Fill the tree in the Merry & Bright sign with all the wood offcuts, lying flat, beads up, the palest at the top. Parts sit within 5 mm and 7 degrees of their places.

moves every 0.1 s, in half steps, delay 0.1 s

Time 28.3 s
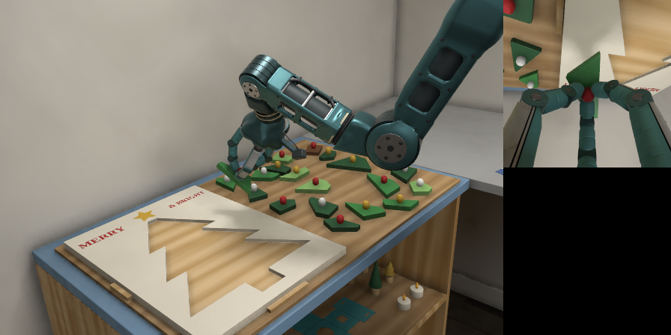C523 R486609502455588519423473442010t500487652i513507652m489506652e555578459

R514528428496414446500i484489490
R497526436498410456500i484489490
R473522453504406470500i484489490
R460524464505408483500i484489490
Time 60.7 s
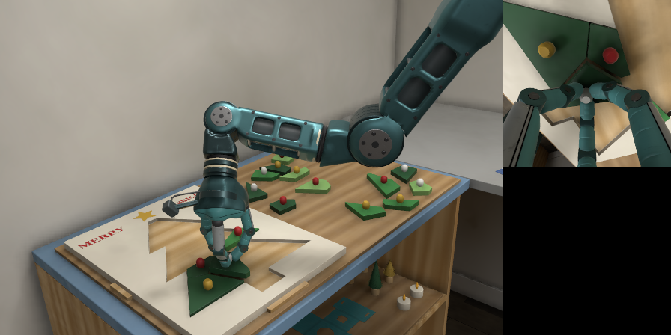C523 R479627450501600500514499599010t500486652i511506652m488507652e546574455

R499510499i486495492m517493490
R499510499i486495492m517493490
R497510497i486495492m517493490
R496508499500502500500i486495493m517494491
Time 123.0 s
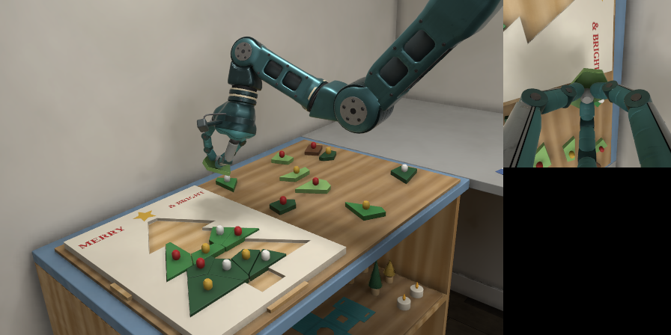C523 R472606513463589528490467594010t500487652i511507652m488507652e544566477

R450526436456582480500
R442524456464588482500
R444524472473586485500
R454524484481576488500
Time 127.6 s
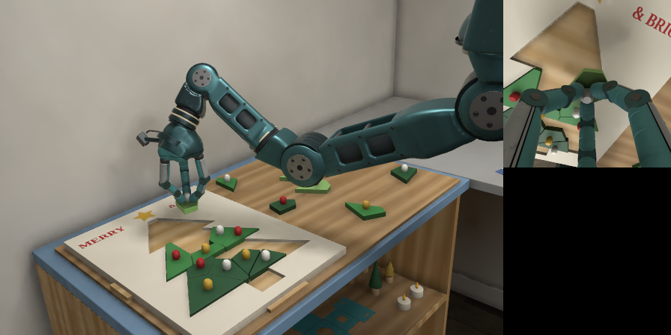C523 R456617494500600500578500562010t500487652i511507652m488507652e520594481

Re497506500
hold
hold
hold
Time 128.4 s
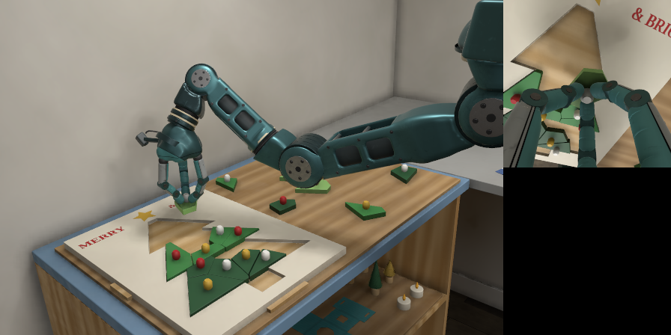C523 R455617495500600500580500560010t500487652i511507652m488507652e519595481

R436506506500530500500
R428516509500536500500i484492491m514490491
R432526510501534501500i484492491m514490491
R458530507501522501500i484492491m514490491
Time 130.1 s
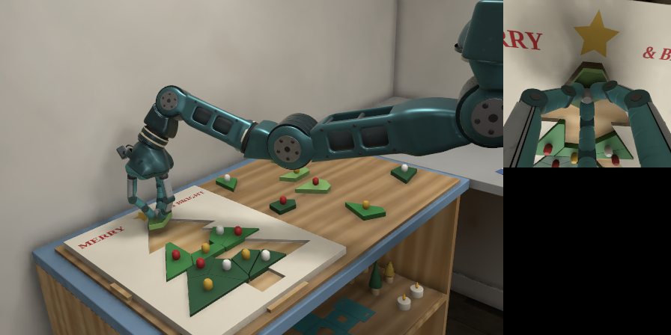C523 R438627497501600500593499536010t500487652i511507652m488507652e514584478

R499512501i484492491m514490491
R499512501i484492491m514490491
R497510503i484492491m514490491
R497510503i484492491m514490491
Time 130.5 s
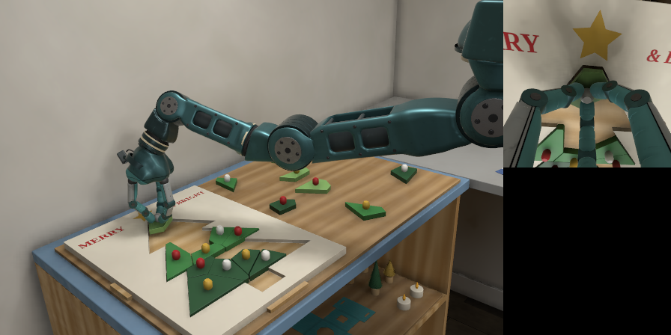C523 R438629497501600500593499536010t500487652i511507652m488507652e514584478

R497506503i484492491m514490491
Ri484492491m514490491
R499504501t499512494i484492491m514490491
Rt499512494i484492491m514490491
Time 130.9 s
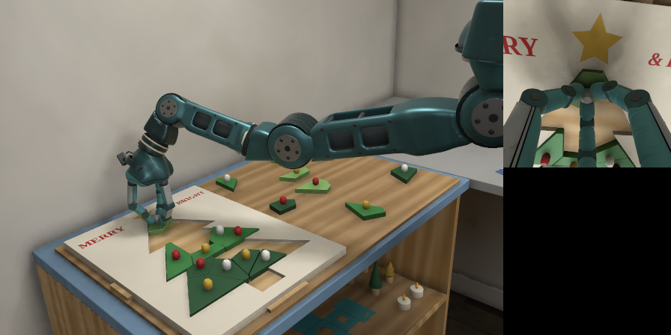C523 R437631497501600500593499536010t500487652i511507652m488507652e513583478

Rt499512494i484492491m514490491
Rt500507497i491496496m508494496
Rt500501500i499500500m501499500
Rt500499500i501500500m499500500
Rt500498500i501501500m499501500
Rt500498499i502501499m499501499
Rt500497500i502501500m498501500
Rt500494500i505503500m496503500
Rt500493501i506504501m495503501
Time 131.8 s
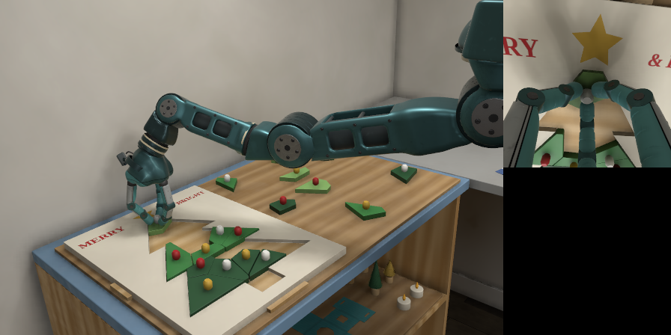C523 R437631498500600500593500536015t500485652i513508652m486508652e513583478

Rt500494501i507504501m494503501
Rt500495501m495503501
R500496500t500498501i504502501
R500482500t500501500
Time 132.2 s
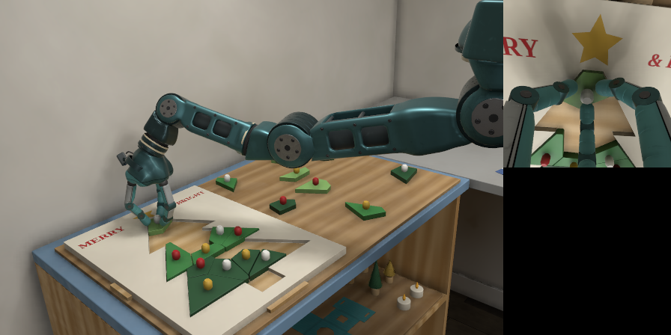C523 R437631498500600500593500536027t500478652i518511652m481511652e513583478

R509466511500504500500t500502500i501500501m500500501
R528458532499510501500i498499500m502499500
R551462560497518503500t500501500m503498500
R568472585496526504500
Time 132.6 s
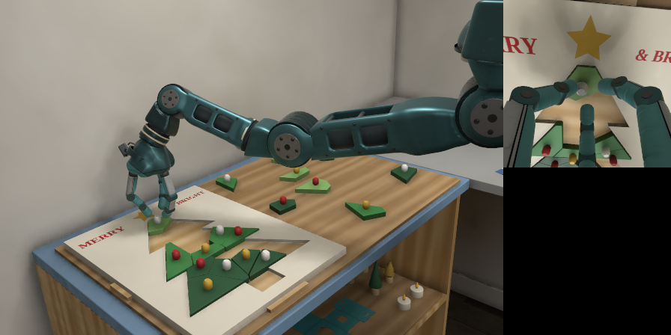C523 R439625500500600500594500533029t500478653i520512653m480512653e514584480

R582482600496530504500i499499500
R585488606496532504500
R585490606496532504500
R585492606496532504500
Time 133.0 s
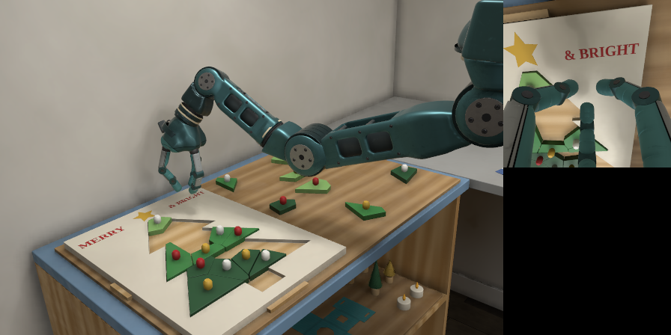C523 R455620520496600497599504514026t500479653i518511653m482511653e524593491

R586494607496530504500
R583496607497530503500
R583498607499530504500
R583498607499530504500
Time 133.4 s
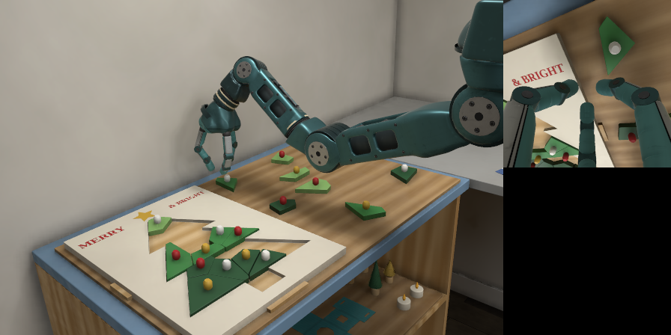C523 R473619542492600496599508491025t500479653i518511653m482510653e535596502

R583500607499528504500
R583502607500528506500
R585506606500528506500
R585506606500530506500
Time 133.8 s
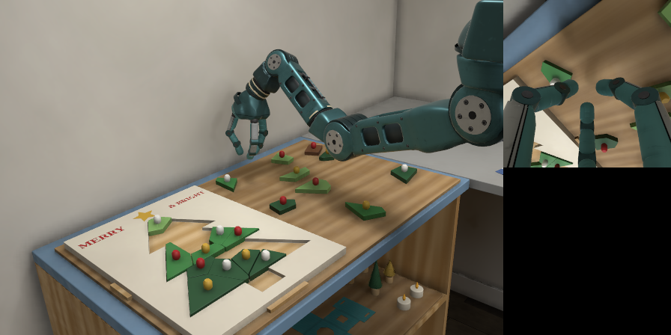C523 R490619564487599497595511470025t500479653i518511653m482510653e546595512

R577508599500528506500
R568512585502522504500
R552516564503516503500
R533518540501512501500
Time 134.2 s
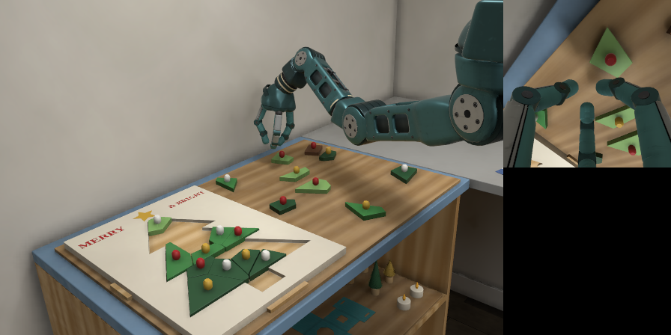C523 R506621584483599499587514453025t500479653i518511653m482510653e557589520

R516516521
R506506508
hold
R500500500
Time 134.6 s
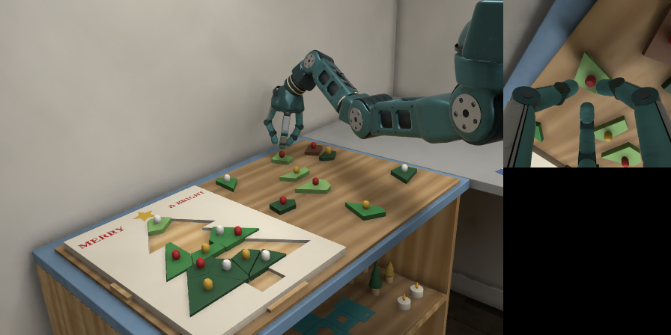C523 R511624590482598500584515448025t500479653i518511653m482510653e560587522

hold
R499506499
R497516500
R497528500
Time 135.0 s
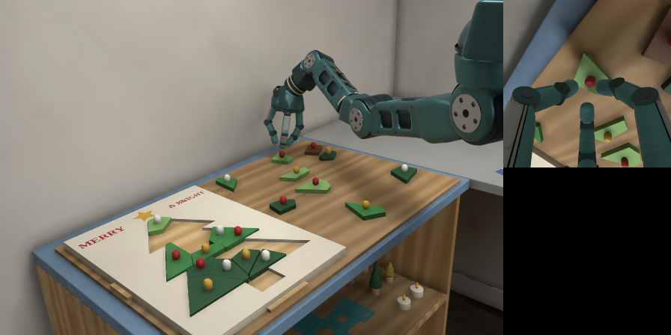C523 R511624590482598500584515448025t500479653i518511653m482510653e559587522

R499532501
R499530501
R499520501
R500512500
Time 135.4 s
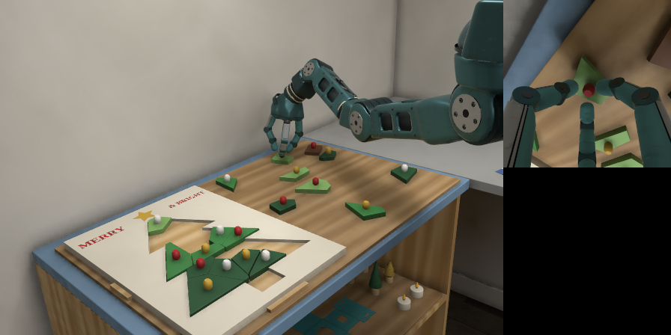C523 R510630591483598500584515448025t500479653i518511653m482510653e560589521

hold
hold
hold
Rt500505500i495497500m505497500
hold
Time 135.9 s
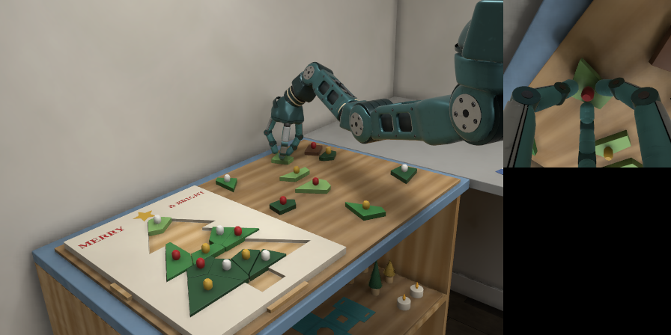C523 R510632591482598500584515448025t500479653i518510653m482510653e560590521

Rt500505500i495497500m505497500
Rt500505500i495497500m505497500
Rt500505500i495497500m505497500
Rt500502499i496498498m504498498
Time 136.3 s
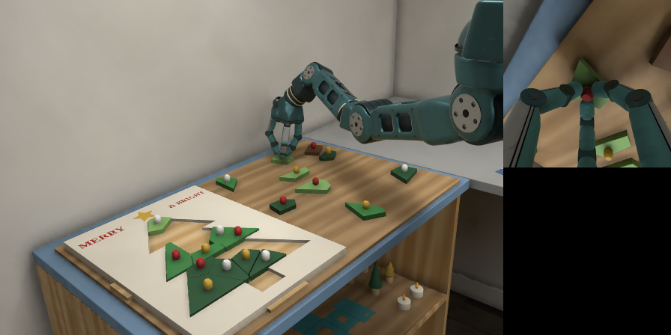C523 R510632591482598500584515448013t500485653i513507653m487508654e560590521

Rt500507496i490494494m510494494
Rt500512493i484491489m516491489
R500494500t500513493i483490489m517490489
R500480500503498500500
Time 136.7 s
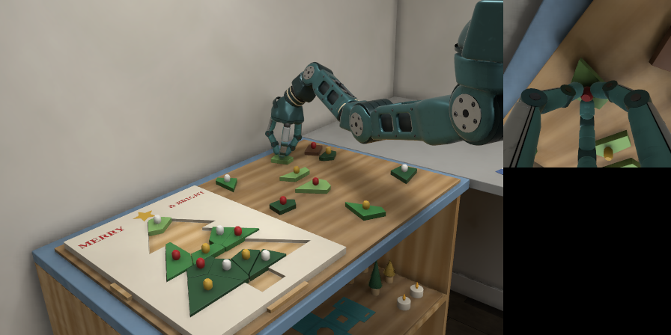C523 R510632591482598500584515448011t500486652i512507652m488507653e560590521

R493460496506490500500i484491490
R481444485508474497500
R464440465511452494500
R446452443517426491500
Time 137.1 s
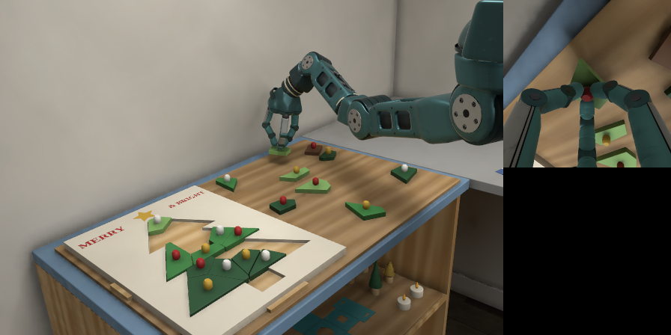C523 R508623589484599503590516460010t500486652i512507652m488507652e559588522

R435466429521408490500
R435476424522402491500
R440482424522402491500
R447490425524402492500
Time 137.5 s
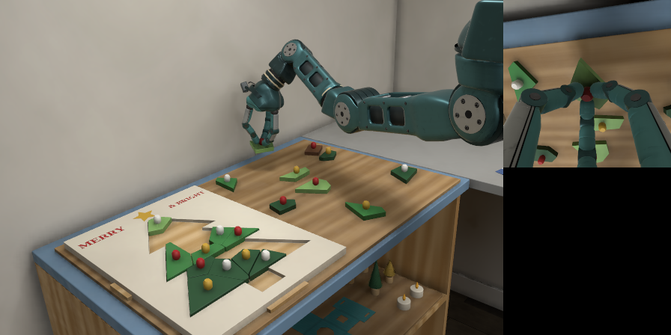C523 R495616574487599509596511525010t500486652i512507652m488507652e551583519

R446490429527404492500
R439490436531406496500
R424486447538408501500
R404484458548412507500
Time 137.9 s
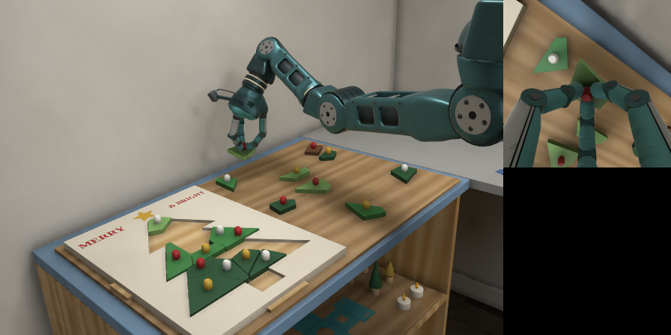C523 R483614561481596520558495581010t500486652i512507652m488507652e542580514

R393482467554416510500
R397484468558418506500
R407484467559420499500
R418488461561420492500
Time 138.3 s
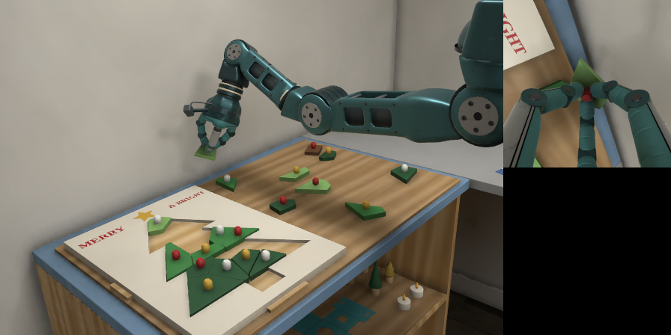C523 R461610554460583538504461592010t500486652i512507652m488507652e531578506

R428490456560420486500
R439494453560420477500
R449494452557422469500
R459498447554424463500
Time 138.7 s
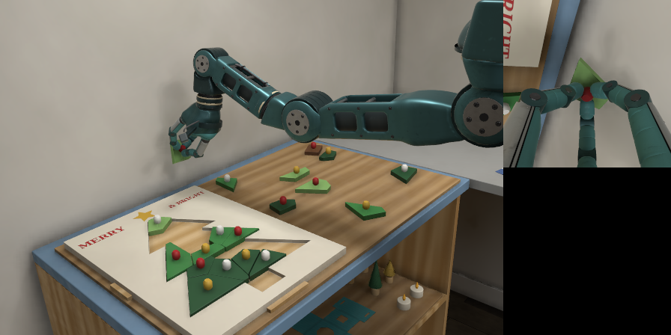C523 R448608546446572543459433561010t500486652i512507652m488507652e522577496

R468500441551424458500
R479504435546424452500
R488506431541424448500
R497510425535424443500
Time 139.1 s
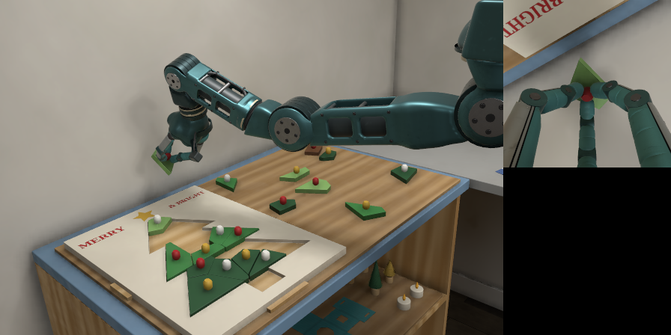C523 R441609532445575538418443494010t500486652i512507652m488507652e515577484

R505514419530424437500
R513516411523426436500
R522524405514426433500
R529528400504426432500
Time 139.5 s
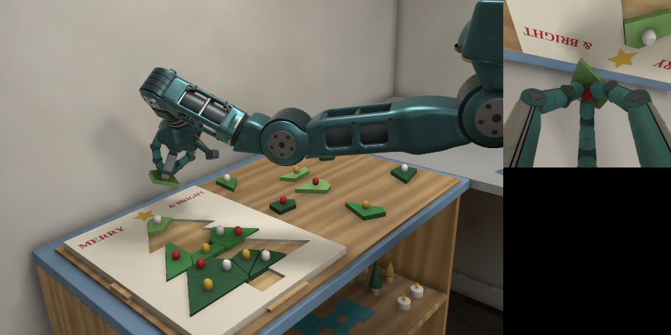C523 R443612515464589528421486441010t500486652i512507652m488507652e510579472

R528532407500430436500
R518534426499436449500
R509536450498450465500
R505534477500472480500
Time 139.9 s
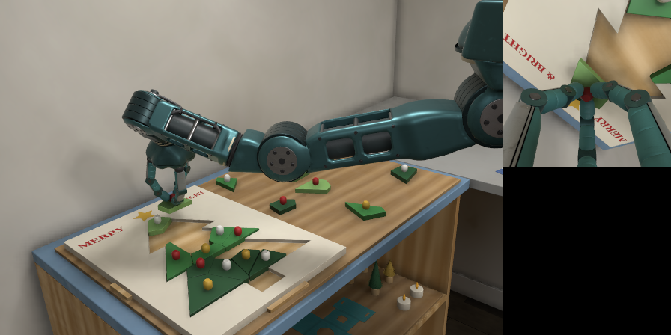C523 R448619497492598518458513410010t500486652i512507652m488507652e508582461

R504528493500488492500
R501514501
hold
hold
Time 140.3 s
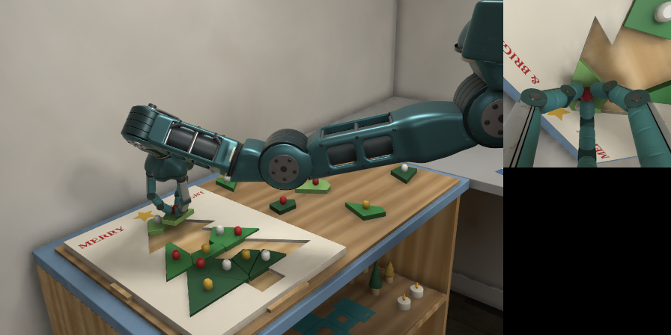C523 R449624495497598517467515407010t500486652i512507652m488507652e508585459

hold
R501502501
R503506500
R503510500499500499500
R501512499
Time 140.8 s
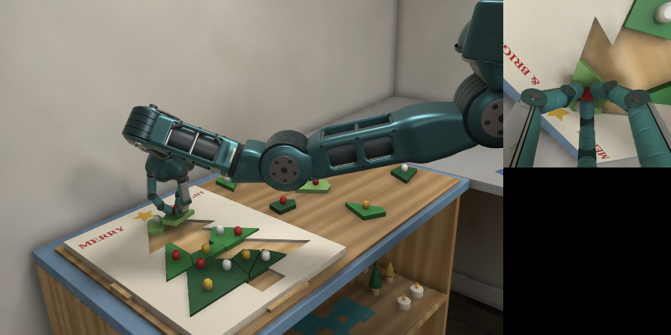C523 R449624495496598517467515407010t500486652i512507652m488507652e508585459

R500512500
R500512500
R500512500
R500512500
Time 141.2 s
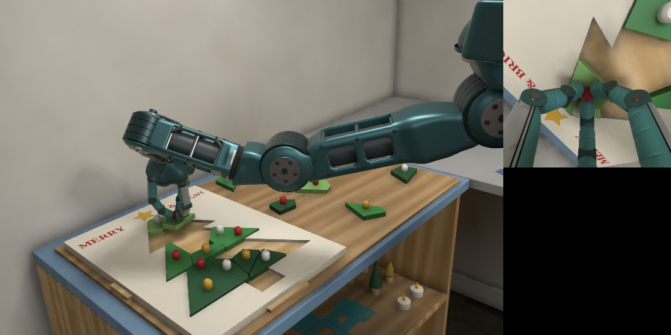C523 R449627495497599517467515407010t500486652i512507652m488507652e509586459

R499510501
R500510503
R499510504
R500508503
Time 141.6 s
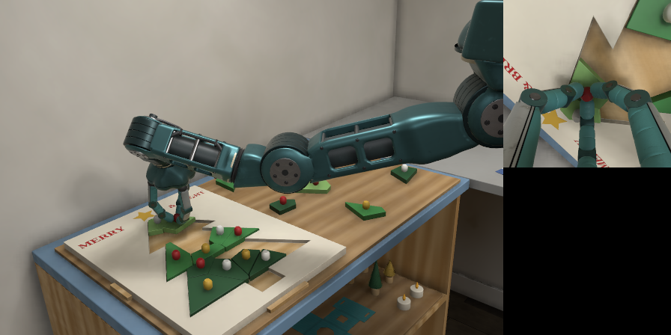C523 R449629495497599517467515407010t500486652i512507652m488507652e509586459

R499502501
hold
hold
hold
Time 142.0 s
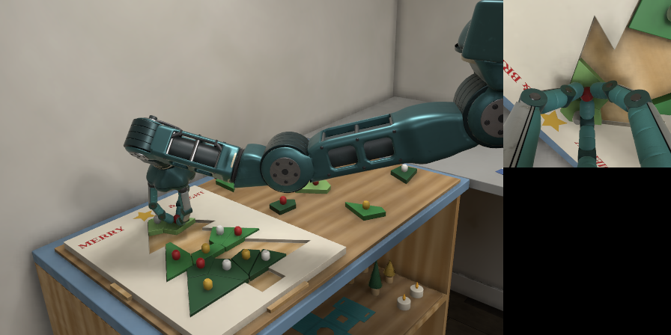C523 R449630496497599517467515407010t500486652i511507652m488507652e509586459

Rt500507497i491494495m509494495
Rt500501500i499499500m501499500
Rt500499500i501500500m499500500
Rt500499500i501501500m499501500
Rt500498499i502501499m499501499
Rt500498499m498501499
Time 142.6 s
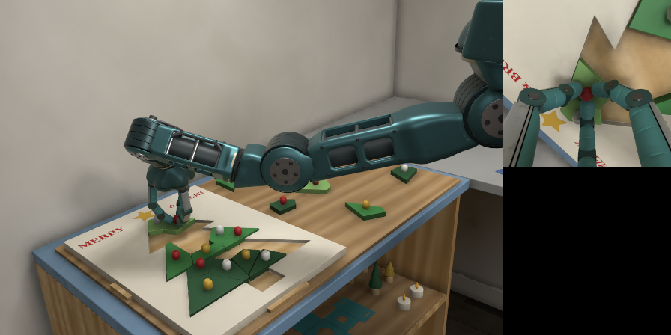C523 R449630496497599517467515407015t500484653i513508653m487508653e509586459

Rt500495500i505503500m495503500
Rt500496500
Rm497502500
hold
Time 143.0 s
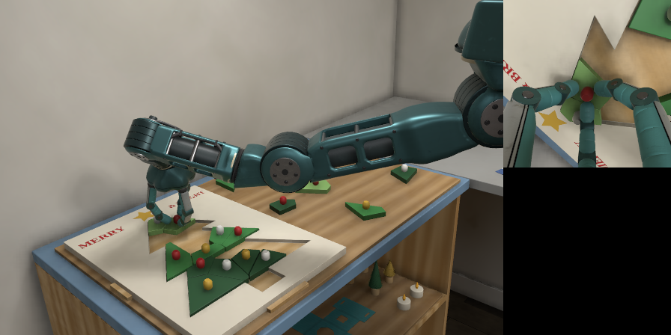C523 R449630496497599517467515407023t500480652i516509652m483510653e509586459

R500494500
R497482500500502503500
R497470503500512508500
R505464513498530514500
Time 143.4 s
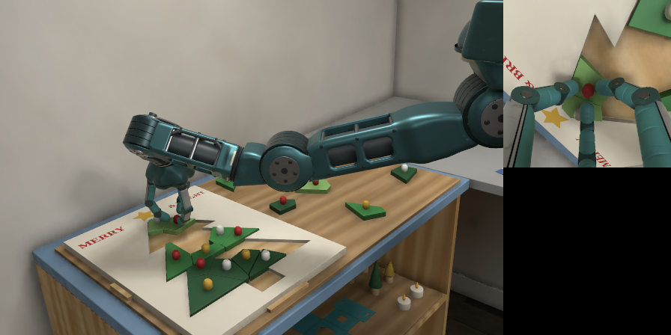C523 R448628496496599517465514407025t500479652i518510653m482510652e509586459

R504464534498550526500
R490470562501562542500
R478480581500570555500
R474486585496574560500
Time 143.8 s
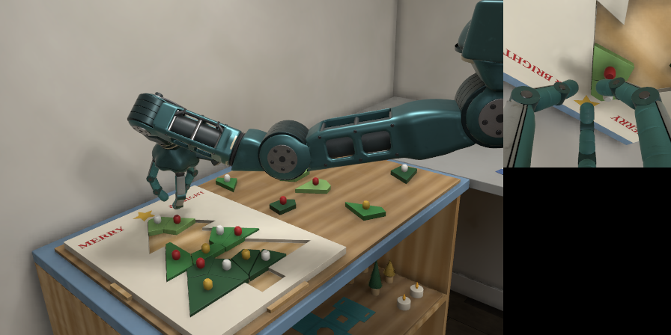C523 R447621503483597519437505422025t500479652i518511653m482510652e509582464

R475488581490576560500
R482492574483576558500
R489496564474576556500
R496498557467576552500
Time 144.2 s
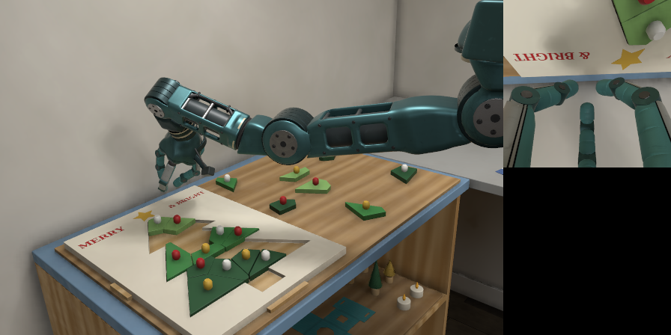C523 R441619521455584531411463473025t500479652i518511653m482510652e511579475

R503500549463576545500
R511500544457578539500
R519500538453578535500
R526502533450578529500
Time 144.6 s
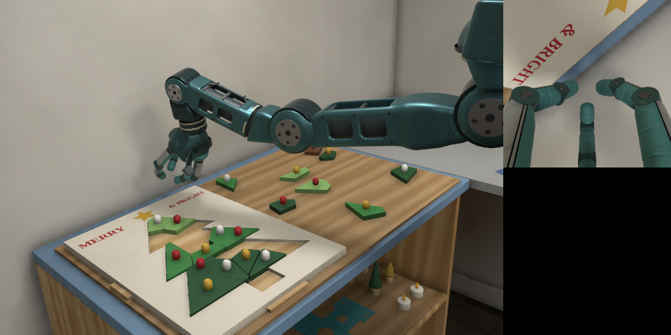C523 R442619531449578536429438534025t500479652i518511653m482510652e515578485

R533504529448578522500
R542504526445580514500
R553504523445580506500
R563504521445580500500
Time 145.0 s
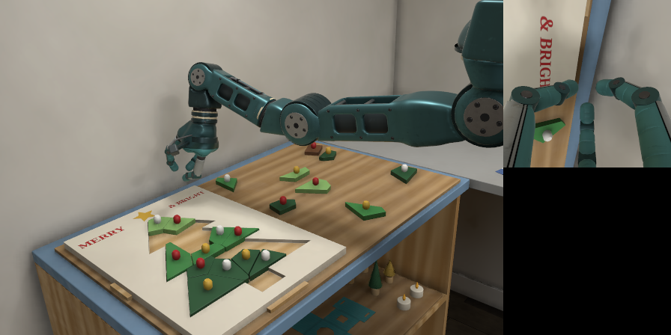C523 R450620537458584533472453584025t500479652i518511653m482510652e521578494

R571506521446580493500
R580508521449580484500
R571506527453582483500
R552506538463586490500
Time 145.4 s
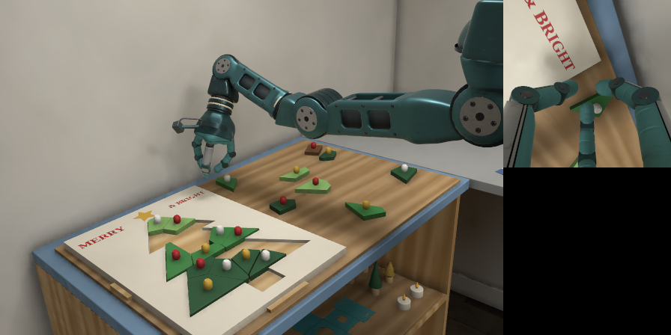C523 R466621541479596518525488596025t500479652i518511653m482510652e528578503

R531504549473584496500
R519506546480574500500
R514508538486558500500
R509512525492538500500
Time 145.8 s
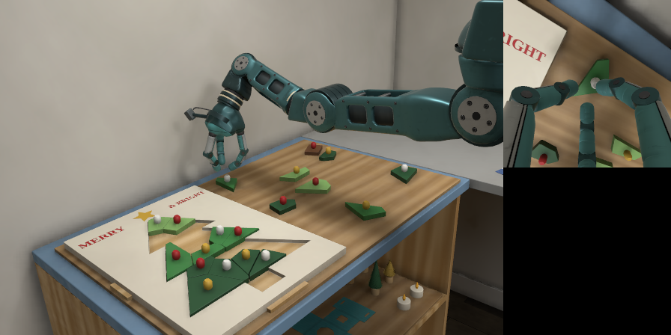C523 R472622549489599508569502572025t500479652i518511653m482510652e534577509

R505510515496522502500
hold
hold
hold
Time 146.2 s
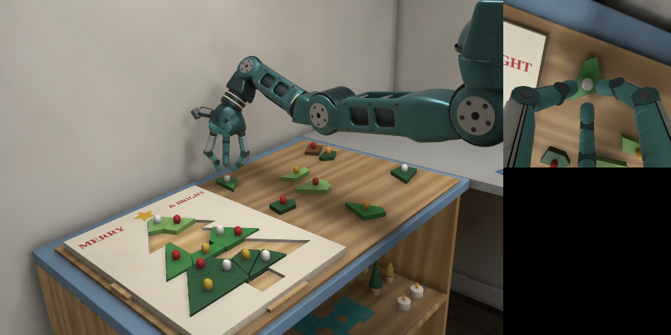C523 R473624553489599505582506557025t500479652i518511653m482510652e536579510

hold
R500512500
R499526501
R499534501
R497532503
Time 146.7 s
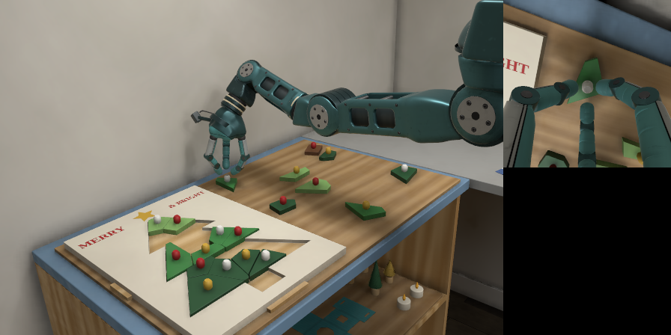C523 R473626553489599505581506558025t500479652i518511653m482510652e536580510

R500526500
R501516501
hold
hold
